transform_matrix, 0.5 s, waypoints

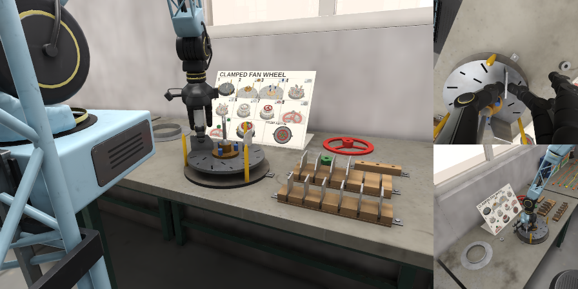R 587 -36 107, 6 3 -100, 93 35 7, 4, tips 0 -14 175, 30 95 176, 0 13 178, -30 105 172. Base. Camera -235 -378 400, 88 31 -35, 31 -95 -6
matrix: -0.349 0.935 0.062 0.587 0.937 0.348 0.028 -0.036 0.004 0.068 -0.998 0.107; gripper: 0.004; thumb: 0.000 -0.014 0.175; index: 0.030 0.095 0.176; middle: 0.000 0.013 0.178; ring: -0.030 0.105 0.172
base: 0.000 0.000 0.000

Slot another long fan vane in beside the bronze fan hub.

matrix: -0.349 0.935 0.062 0.587 0.937 0.348 0.028 -0.037 0.004 0.068 -0.998 0.118; gripper: 0.014; thumb: 0.000 -0.020 0.175; index: 0.030 0.123 0.159; middle: 0.000 0.018 0.177; ring: -0.030 0.118 0.163
